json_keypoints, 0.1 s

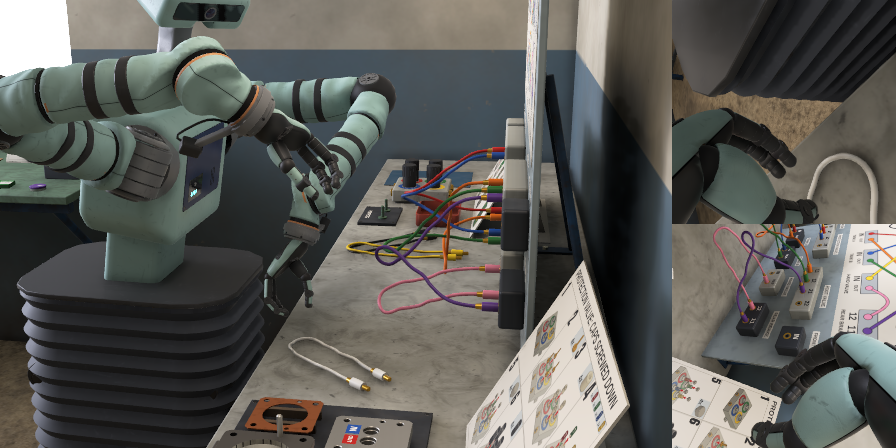R 433 -453 385, 59 -20 -79, 33 95 0, 27, tips 12 19 104, 18 59 105, 3 59 105. L 297 -83 75, 39 -26 -88, 90 31 31, 30, tips 13 -18 104, 18 -61 105, 3 -61 105. Base. Camera 687 -1535 659, -20 94 -28, 98 21 -2
{"right": {"points": [362.7, -428.8, 479.1, 425.4, -475.0, 384.7, 440.7, -430.4, 384.9], "thumb": [12.3, 19.3, 104.3], "index": [17.7, 58.9, 105.2], "middle": [3.0, 59.1, 105.0]}, "left": {"points": [250.3, -51.8, 180.6, 319.9, -75.2, 82.4, 274.7, -91.1, 67.0], "thumb": [12.6, -17.8, 104.2], "index": [17.5, -60.7, 105.0], "middle": [3.4, -60.8, 104.8]}, "base": [0.0, 0.0, 0.000]}

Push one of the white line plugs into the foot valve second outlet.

{"right": {"points": [362.7, -431.4, 478.1, 425.2, -477.7, 383.7, 440.8, -432.4, 383.9], "thumb": [12.4, 19.0, 104.4], "index": [17.7, 59.0, 105.0], "middle": [3.0, 59.4, 104.9]}, "left": {"points": [250.4, -53.6, 180.4, 320.1, -77.0, 82.3, 274.7, -92.9, 66.8], "thumb": [12.6, -17.4, 104.6], "index": [17.6, -60.8, 105.0], "middle": [3.3, -61.3, 104.6]}, "base": [0.0, 10.8, 0.000]}
